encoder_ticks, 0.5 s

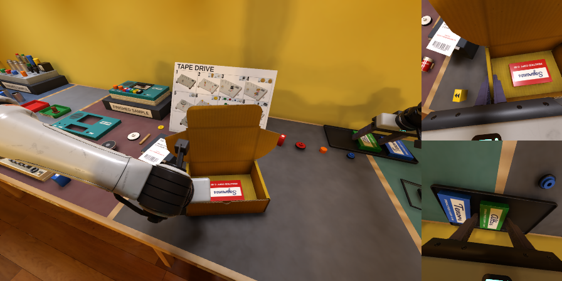R joints 85 72 -96 45 -85 49 3, 541 -747 28, 46 -26 -85, 49 87 0, 80. L joints 109 12 -116 123 -118 70 -68, 419 9 32, 50 -7 -86, -12 -99 0, 9. Torso joints 277. Base. Camera 153 -15 455, 75 -13 -65, -17 -99 0
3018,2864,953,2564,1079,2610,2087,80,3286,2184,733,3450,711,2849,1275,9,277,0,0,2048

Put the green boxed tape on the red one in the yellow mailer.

3019,2863,950,2568,1070,2608,2100,77,3281,2184,728,3445,710,2844,1271,6,277,0,0,2048
